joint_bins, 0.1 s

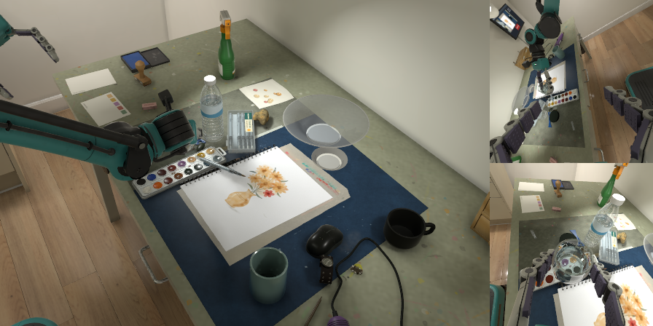R joints -5 50 132 44 68 111, 725 47 148, 32 67 -67, 90 -43 0, 66. L joints 31 7 126 52 95 57, 466 208 310, 33 -72 -61, -92 -10 -38, 116. Torso joints 112. Camera 405 -768 868, 38 62 -69, 85 -53 0

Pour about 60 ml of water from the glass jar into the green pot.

135 125 127 127 132 124 123 128 128 128 128 128 128 255 128
